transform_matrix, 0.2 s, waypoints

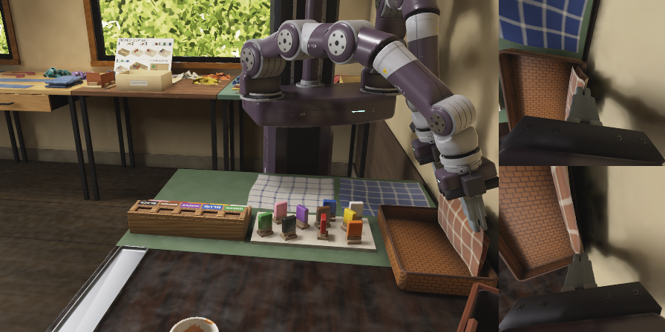R 612 109 132, 18 31 -93, 28 89 35, 2. L 427 173 132, 11 34 -93, 31 88 35, 2. Base. Camera 1211 -476 525, -91 20 -36, 21 98 0
right matrix: -0.941 0.285 0.183 0.612 0.330 0.891 0.313 0.109 -0.074 0.355 -0.932 0.132; gripper: 0.002
left matrix: -0.945 0.308 0.113 0.427 0.328 0.883 0.337 0.173 0.004 0.355 -0.935 0.132; gripper: 0.002
base: 0.000 0.000 0.000

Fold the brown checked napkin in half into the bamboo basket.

right matrix: -0.941 0.284 0.185 0.611 0.330 0.891 0.313 0.102 -0.076 0.355 -0.932 0.120; gripper: 0.003
left matrix: -0.945 0.305 0.121 0.424 0.328 0.880 0.342 0.166 -0.002 0.363 -0.932 0.120
